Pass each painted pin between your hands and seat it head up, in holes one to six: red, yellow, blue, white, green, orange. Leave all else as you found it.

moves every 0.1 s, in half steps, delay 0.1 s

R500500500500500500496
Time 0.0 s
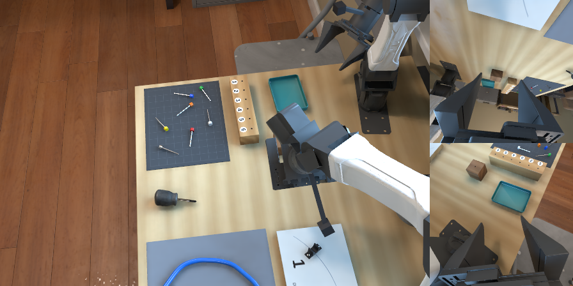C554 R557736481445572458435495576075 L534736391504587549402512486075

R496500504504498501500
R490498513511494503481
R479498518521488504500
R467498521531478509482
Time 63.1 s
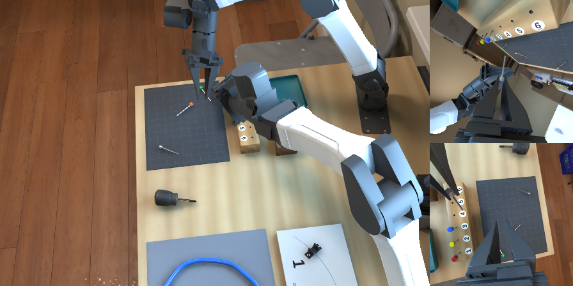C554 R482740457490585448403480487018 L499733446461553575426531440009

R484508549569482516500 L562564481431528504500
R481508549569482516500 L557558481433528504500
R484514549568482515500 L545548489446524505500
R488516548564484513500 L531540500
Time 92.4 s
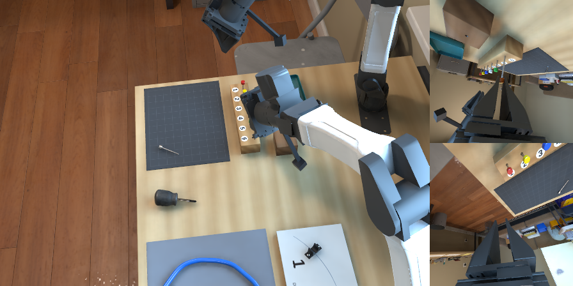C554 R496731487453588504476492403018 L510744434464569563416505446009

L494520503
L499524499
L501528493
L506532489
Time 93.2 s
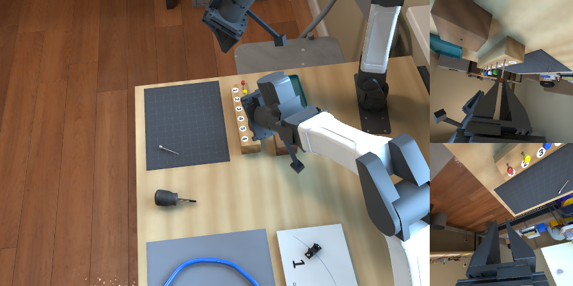C554 R496731487453588504476492403018 L510746435463566566416505447009

hold
R500494506503500503500 L503526492
R500496503 L501536493497500497500
R499496501501500501500 L500542494
R499498501 L500548494
L501552496
R499498501 L503554494
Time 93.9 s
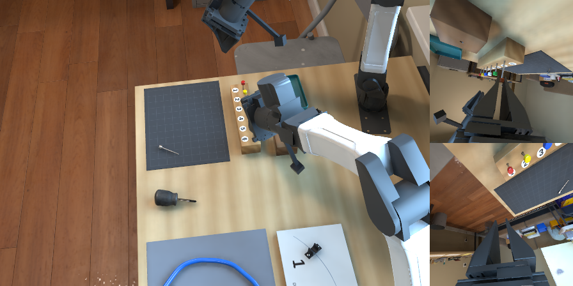C554 R496731487453588504476492403018 L510747435462565566416505446009

L501552493
L503548492496500499516
R499498501 L502542490
hold
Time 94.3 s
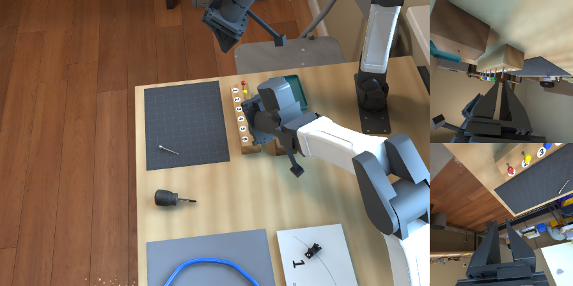C554 R496731487453588504476492403018 L510750435462565566416505446011

hold
R500496503 L499522496
R500484508504500504500 L493488499500500500500
R498472516507502507500 L492454500504500501500
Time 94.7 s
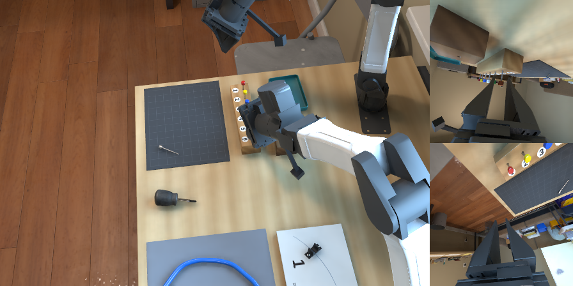C554 R496731487453588504476492403018 L510751435463566565416505446025

R494466523510502510500 L494432497
R493462527513502513514 L500414489501500501500
R495468532515502513500 L512406469500500500500
R498474535514502511518 L529400444499500499513
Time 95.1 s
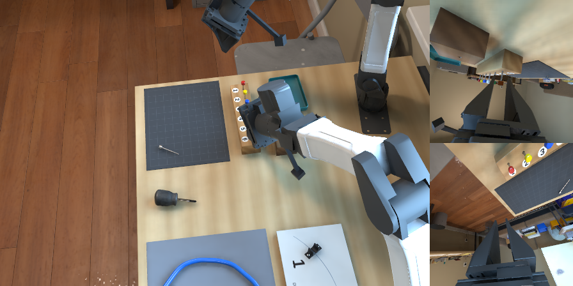C554 R497731487453588505476492403026 L510751434463567564416505446025

R497480534515502513500 L547398420
R497488534514502511500 L565404400499500499508
R498494530513502510500 L570428395
R500500525511502506500 L566452404493500496500
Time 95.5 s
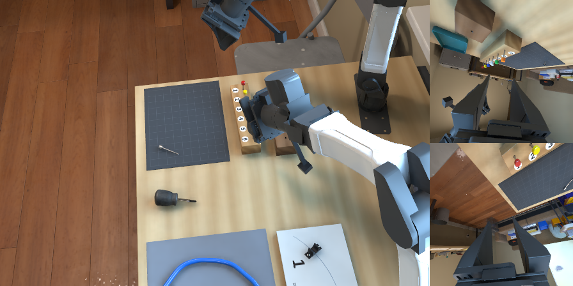C554 R496729490450586509475496403044 L513736428462565566416505447045

R501500521 L549476430493500496500
hold
hold
hold
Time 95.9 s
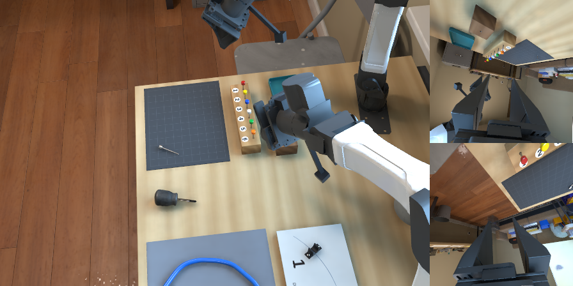C554 R496729492449585511475498403044 L520728418462564566415505447045

hold
R501496510504502504500
L511504489
hold
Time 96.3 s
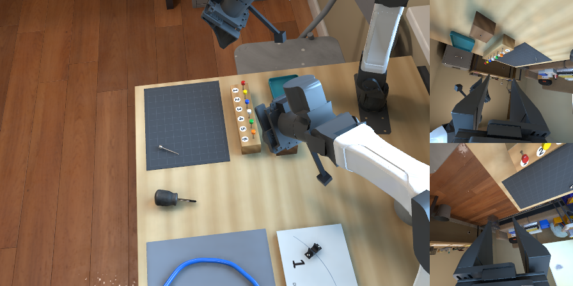C554 R496729492449585512475498403044 L520730417463566565416505447045

hold
hold
hold
hold
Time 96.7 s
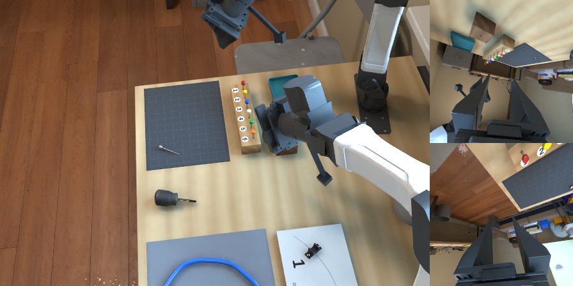C554 R496730492449585512475499403044 L521730417463566565416505447045

hold
hold
hold
hold
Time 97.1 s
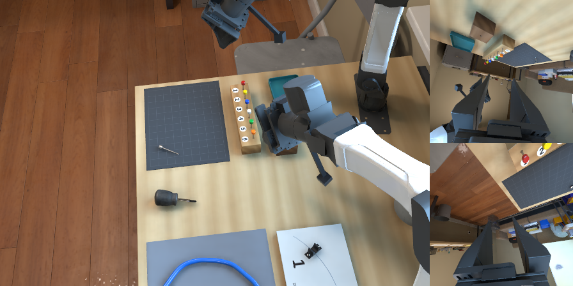C554 R496730492449585512475499403044 L521730417463566565416505447045

hold
hold
hold
hold
hold
hold
hold
hold
R503494509
done
